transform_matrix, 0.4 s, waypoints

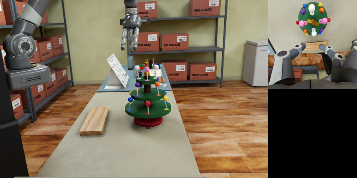R 562 -259 437, 0 0 -100, -80 -60 0, 45, tips 0 -35 176, 30 124 157, 0 33 178, -30 124 157. Base. Camera -308 -1205 580, 65 71 -28, 73 -68 -4
matrix: 0.604 -0.797 -0.002 0.562 -0.797 -0.604 0.001 -0.259 -0.002 0.001 -1.000 0.437; gripper: 0.045; thumb: 0.000 -0.035 0.176; index: 0.030 0.124 0.157; middle: 0.000 0.033 0.178; ring: -0.030 0.124 0.157
base: 0.000 0.000 0.000

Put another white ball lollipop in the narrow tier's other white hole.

done
